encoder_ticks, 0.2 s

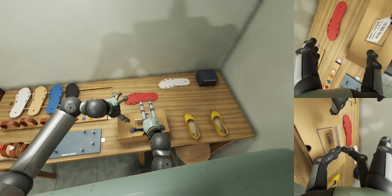R joints -30 -6 -29 121 30 -39 -15, 437 -61 962, 76 11 -64, 65 -8 75, 0, tips 0 -12 145, 23 95 136, 0 2 145, -23 90 138. L joints 19 27 -36 109 -61 -54 121, 517 56 975, 44 -34 -83, -89 -29 -35, 126, tips 0 76 145, 23 -74 147, 0 -74 147, -23 -74 146. Torso joints 915. Base. Head -10 56. Camera 123 -11 1630, 55 -10 -83, -17 -99 0
1706,1984,1722,3426,2391,1608,1872,0,0,-12,145,23,95,136,0,2,145,-23,90,138,2267,2360,1643,3292,1354,1432,3423,126,0,76,145,23,-74,147,0,-74,147,-23,-74,146,915,0,0,2048,1935,2684

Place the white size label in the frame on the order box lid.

1705,1995,1726,3422,2374,1620,1887,0,0,-8,144,23,96,135,0,1,145,-23,90,139,2268,2357,1642,3290,1354,1430,3424,126,0,76,145,23,-74,147,0,-74,147,-23,-74,147,915,0,0,2048,1936,2684
